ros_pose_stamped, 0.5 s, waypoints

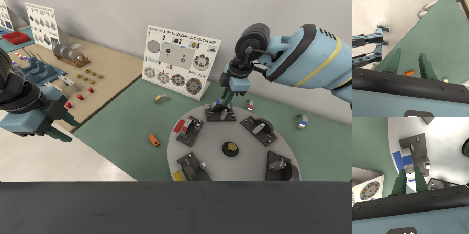R 514 -198 973, 0 0 -100, -100 -1 0, 19. L 353 313 1008, 1 1 -100, 100 4 1, 40. Base. Head 0 54. Camera 182 0 1313, 59 0 -81, 0 -100 0
right_pose: {position: {x: 0.5138, y: -0.1977, z: 0.9731}, orientation: {x: -0.709, y: 0.705, z: -0.003, w: 0.000}}
right_gripper: {position: 0.0188}
left_pose: {position: {x: 0.3534, y: 0.3132, z: 1.0085}, orientation: {x: 0.693, y: 0.721, z: 0.004, w: 0.000}}
left_gripper: {position: 0.0403}
base: {forward: 0.0000, left: 0.0000, turn_left: 0.000}
head: {pan: -0.002, tilt: 0.944}

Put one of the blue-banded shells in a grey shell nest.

right_pose: {position: {x: 0.5138, y: -0.1957, z: 0.9611}, orientation: {x: -0.712, y: 0.702, z: -0.003, w: -0.006}}
right_gripper: {position: 0.0158}
left_pose: {position: {x: 0.3544, y: 0.3123, z: 1.0084}, orientation: {x: 0.693, y: 0.721, z: 0.004, w: 0.000}}
base: {forward: 0.0005, left: 0.0001, turn_left: 0.000}
head: {pan: 0.003, tilt: 0.942}
